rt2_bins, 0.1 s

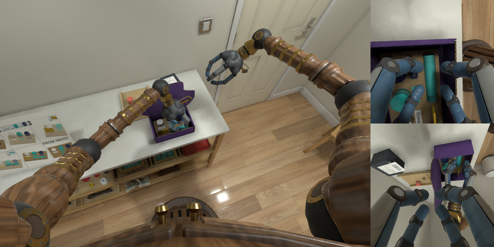R 760 -196 294, -2 69 -72, -72 48 49, 26, tips 0 -23 179, 23 0 179, 0 23 179, -22 0 179. L 622 -17 75, -14 -29 -95, -52 -79 32, 52, tips 0 36 179, 36 0 179, 0 -36 179, -36 0 179. Base. Camera 107 -8 919, 52 -4 -86, -8 -100 0

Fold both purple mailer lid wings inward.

0 128 134 121 128 128 128 221 128 128 128 128 128 128 128 128 128 128 128 128 126 135 138 125 119 119 188 128 127 128 127 128 128 128 129 128 129 128 129 128 128 128
